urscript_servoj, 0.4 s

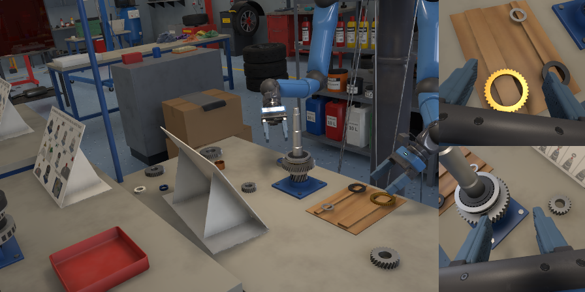R joints 1 9 96 35 -69 133, 615 -107 160, 56 53 -64, 69 -73 0, 57. L joints 25 10 78 48 -70 106, 591 281 75, 59 -50 -64, -64 -77 1, 90. Torso joints 707. Base. Camera 1689 749 695, -63 -68 -37, -70 70 -11
servoj([0.0231, 0.1599, 1.6673, 0.6190, -1.1970, 2.3214]) # right
rq_move(100) # right
servoj([0.4340, 0.1831, 1.3684, 0.8340, -1.2298, 1.8502]) # left
rq_move(10) # left
set_torso([0.707])
set_base([0.000, 0.000, 0.0000])

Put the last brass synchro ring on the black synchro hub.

servoj([0.1369, 0.1884, 1.5936, 0.5766, -1.1181, 2.3676]) # right
servoj([0.4354, 0.1857, 1.3374, 0.8409, -1.2111, 1.8277]) # left
set_base([0.000, 0.000, 0.0001])
